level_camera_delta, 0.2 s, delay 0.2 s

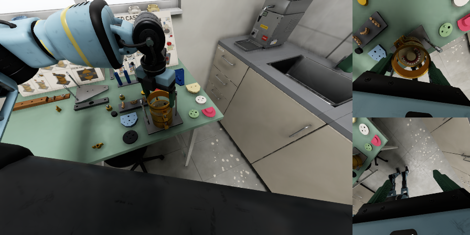R 347 103 177, 0 100 0, 99 0 -14, 110. L -62 314 312, 0 100 0, 90 0 -43, 92. Base. Head 8 54. Camera 1336, 0 81 59, 100 0 0

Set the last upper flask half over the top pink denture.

R500500500 L500525500500500500490 B500500500 E499500
